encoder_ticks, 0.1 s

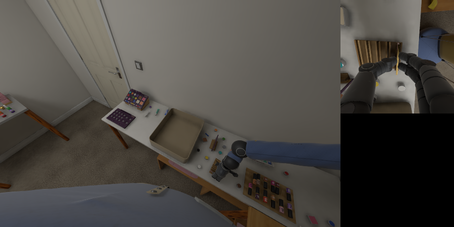R joints 72 45 -123 122 -55 -35 -2, 435 -235 44, 0 0 -100, -95 31 0, 0, tips 0 -10 176, 15 11 178, -15 11 178. Torso joints 935. Base. Camera 130 18 967, 61 22 -76, 33 -95 -1
2866,2563,650,3441,1419,1655,2028,0,0,-10,176,15,11,178,-15,11,178,935,0,0,2048

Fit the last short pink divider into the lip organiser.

2870,2564,651,3446,1414,1657,2032,0,0,1,171,15,2,174,-15,3,174,935,0,0,2048
